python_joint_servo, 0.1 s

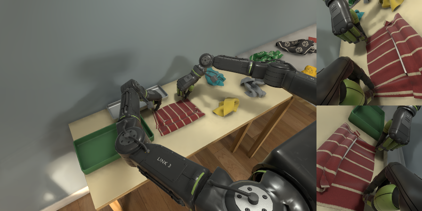R joints 71 19 -77 50 105 -61 -61, 599 -65 809, 1 2 -100, 17 99 2, 0, tips 14 42 124, 17 51 125, 6 44 71, -10 40 64, -21 39 58. L joints 71 22 -76 48 106 -63 -66, 608 107 809, 2 -1 -100, -17 98 -1, 0, tips 13 -41 122, 17 -53 124, 7 -45 63, -10 -43 56, -22 -41 51. Torso joints 382. Base. Camera 53 390 1515, 59 -32 -74, -50 -87 -2
right.servo_j([1.236, 0.332, -1.338, 0.875, 1.828, -1.065, -1.065])
right.gripper.move(0.000)
right.move_thumb(0.014, 0.042, 0.124)
right.move_index(0.017, 0.051, 0.125)
right.move_middle(0.006, 0.044, 0.071)
right.move_ring(-0.010, 0.040, 0.064)
right.move_little(-0.021, 0.039, 0.058)
left.servo_j([1.240, 0.380, -1.326, 0.834, 1.853, -1.100, -1.146])
left.gripper.move(0.000)
left.move_thumb(0.013, -0.041, 0.122)
left.move_index(0.017, -0.053, 0.124)
left.move_middle(0.007, -0.045, 0.063)
left.move_ring(-0.010, -0.043, 0.056)
left.move_little(-0.022, -0.041, 0.051)
torso.move(0.382)
base.move(0.000, 0.000, 0.000)

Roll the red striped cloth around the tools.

right.servo_j([1.237, 0.329, -1.337, 0.863, 1.831, -1.075, -1.071])
right.gripper.move(0.003)
right.move_thumb(0.015, 0.029, 0.124)
right.move_index(0.016, 0.065, 0.126)
right.move_middle(0.006, 0.044, 0.074)
right.move_ring(-0.010, 0.040, 0.066)
right.move_little(-0.021, 0.039, 0.059)
left.servo_j([1.239, 0.379, -1.326, 0.833, 1.853, -1.099, -1.146])
left.move_thumb(0.018, -0.062, 0.113)
left.move_index(0.021, -0.032, 0.113)
left.move_middle(0.006, -0.044, 0.063)
left.move_ring(-0.010, -0.044, 0.055)
left.move_little(-0.021, -0.041, 0.051)
